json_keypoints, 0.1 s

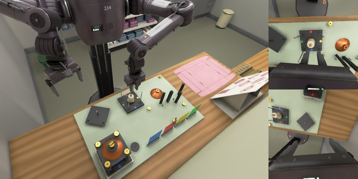R 403 -249 322, 0 0 -100, 41 -91 0, 110. L 413 77 162, 0 0 -100, -4 100 0, 26. Base. Camera 880 -174 818, -55 30 -78, 41 91 6
{"right": {"points": [402.4, -249.5, 442.0, 376.3, -189.9, 322.0, 429.3, -308.6, 322.0]}, "left": {"points": [412.8, 76.5, 282.1, 412.1, 99.6, 162.1, 413.8, 53.4, 162.1]}, "base": [0.0, 0.0, 0.000]}

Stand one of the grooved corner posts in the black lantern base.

{"right": {"points": [402.1, -249.0, 442.1, 376.0, -189.6, 322.1, 429.0, -308.3, 322.2]}, "left": {"points": [429.0, 115.1, 300.6, 437.2, 141.1, 180.7, 420.9, 89.3, 180.6]}}
